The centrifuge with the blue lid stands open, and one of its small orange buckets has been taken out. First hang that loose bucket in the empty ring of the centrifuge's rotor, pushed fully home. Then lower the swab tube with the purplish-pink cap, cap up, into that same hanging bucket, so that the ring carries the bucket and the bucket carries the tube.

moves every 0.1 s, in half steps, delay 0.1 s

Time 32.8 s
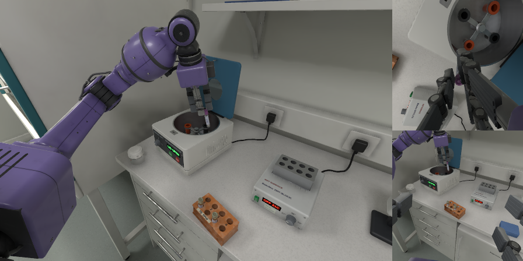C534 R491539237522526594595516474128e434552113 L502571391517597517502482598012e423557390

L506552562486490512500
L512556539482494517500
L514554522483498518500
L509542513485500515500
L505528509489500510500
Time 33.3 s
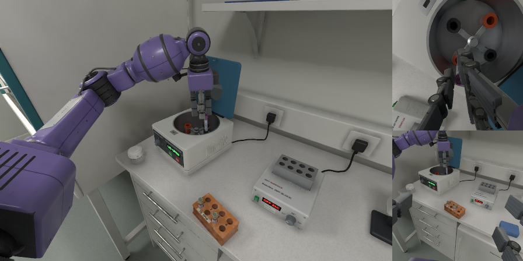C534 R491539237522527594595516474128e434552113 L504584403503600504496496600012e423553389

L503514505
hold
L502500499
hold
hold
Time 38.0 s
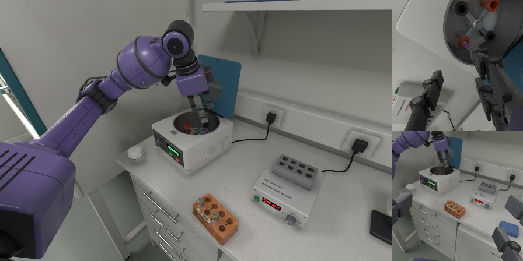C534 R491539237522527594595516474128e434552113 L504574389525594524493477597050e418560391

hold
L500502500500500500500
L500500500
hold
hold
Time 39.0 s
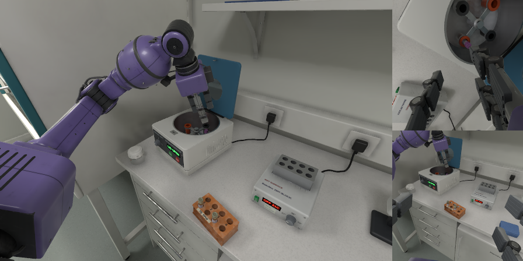C534 R491539237522527594595516474128e434552113 L504574388525594524493477597050e418560391

hold
hold
hold
hold
hold
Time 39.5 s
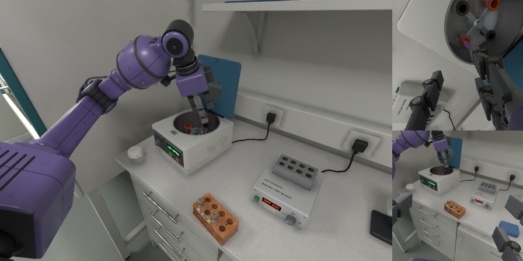C534 R491539237522527594595516474128e434552113 L504574388525594524493477597050e418560391

done
